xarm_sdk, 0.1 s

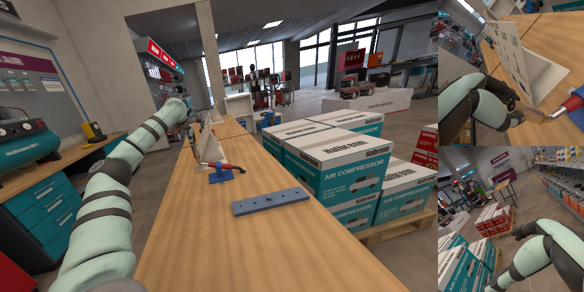R 385 -242 341, 73 58 -37, 57 -81 -14, 81, tips 13 -10 103, 18 89 104, 3 90 105. L 525 651 217, -1 2 -100, -63 -78 -1, 17, tips 12 -25 104, 20 -54 106, 5 -54 105. Base. Head 47 12. Camera 202 70 439, 59 72 -37, 71 -68 -19
right.set_servo_cartesian([385.2, -242.0, 340.7, -159.7, -67.1, 16.4])
right.set_gripper_position(850)
right.move_thumb(12.6, -10.3, 103.3)
right.move_index(17.8, 89.0, 104.3)
right.move_middle(3.4, 89.6, 105.3)
left.set_servo_cartesian([524.5, 650.8, 217.3, -179.3, 1.1, -39.0])
left.set_gripper_position(175)
left.move_thumb(11.7, -24.8, 104.1)
left.move_index(20.5, -54.3, 105.9)
left.move_middle(4.7, -53.7, 105.4)
base.move(0.0, 0.0, 0.0)
head.move(47.2, 11.8)

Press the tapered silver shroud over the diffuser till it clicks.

right.set_servo_cartesian([384.8, -242.4, 340.3, -159.5, -67.1, 16.2])
left.set_servo_cartesian([524.3, 650.4, 220.2, -179.3, 1.1, -39.0])
left.set_gripper_position(17)
left.move_thumb(12.7, -30.8, 102.6)
left.move_index(19.0, -49.3, 104.3)
left.move_middle(4.7, -50.6, 103.9)
base.move(0.1, 0.0, 0.0)
